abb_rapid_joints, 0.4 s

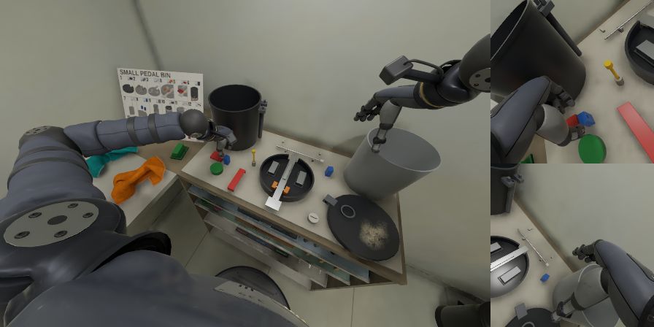R joints 107 43 -86 110 78 -77 52, 536 -114 282, 0 0 -100, 96 30 0, 96, tips 15 -12 123, 21 106 124, 4 106 125, -13 107 122, -28 104 102. L joints 59 71 -67 125 49 -67 55, 490 280 83, -1 0 -100, -100 5 1, 22, tips 15 -21 124, 15 -72 125, 6 -44 74, -10 -40 66, -21 -39 59. Torso joints 680. Base. Camera 119 32 546, 58 26 -77, 41 -91 0
T_ROB_R: MoveAbsJ [106.9,43.3,-85.8,110.0,78.2,-76.9,52.4], vmax, fine, tool0;
T_ROB_R: g_MoveTo 96.0;
T_ROB_R: Set_thumb [15.0,-12.0,123.1];
T_ROB_R: Set_index [21.1,105.6,124.2];
T_ROB_R: Set_middle [4.0,106.3,125.3];
T_ROB_R: Set_ring [-12.5,106.7,121.6];
T_ROB_R: Set_little [-28.1,104.4,102.2];
T_ROB_L: MoveAbsJ [59.1,71.1,-67.3,124.9,48.9,-66.9,55.2], vmax, fine, tool0;
T_ROB_L: g_MoveTo 21.9;
T_ROB_L: Set_thumb [15.0,-21.2,124.2];
T_ROB_L: Set_index [15.1,-72.3,125.5];
T_ROB_L: Set_middle [6.2,-43.8,74.1];
T_ROB_L: Set_ring [-9.7,-39.9,65.9];
T_ROB_L: Set_little [-21.3,-39.2,59.2];
Set_torso [679.7];
Set_base [0.0,0.0,0.0];

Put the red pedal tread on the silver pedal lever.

T_ROB_R: MoveAbsJ [106.9,43.2,-85.8,110.0,78.2,-76.9,52.4], vmax, fine, tool0;
T_ROB_L: MoveAbsJ [58.5,71.2,-67.6,124.6,48.1,-66.2,55.4], vmax, fine, tool0;
T_ROB_L: g_MoveTo 21.7;
T_ROB_L: Set_thumb [15.1,-21.2,124.2];
T_ROB_L: Set_index [15.0,-72.4,125.4];
T_ROB_L: Set_middle [6.2,-43.7,74.0];
T_ROB_L: Set_ring [-9.7,-40.0,65.9];
T_ROB_L: Set_little [-21.0,-39.3,59.2];
Set_base [-0.1,0.0,0.0];
